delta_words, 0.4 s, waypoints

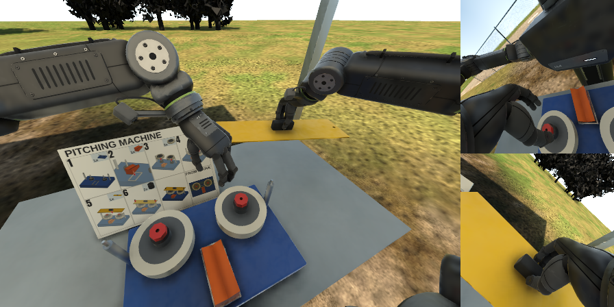R 171 260 444, -4 100 -1, -20 0 98, 16, tips 13 24 104, 19 53 105, 3 52 105, -11 52 102, -23 51 92. L -38 232 204, 0 100 0, -84 0 55, 48, tips 13 -9 105, 20 -70 106, 5 -70 106, -8 -34 55, -18 -33 50. Base. Camera 542, 0 66 75, 100 0 0

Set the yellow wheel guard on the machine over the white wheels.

R right 0 tipaway 0 close 15t499531486i498483494m500493497r500496499l501498500 L right 0t500500500i500500500m500500500r500500500l500500499 B461523524
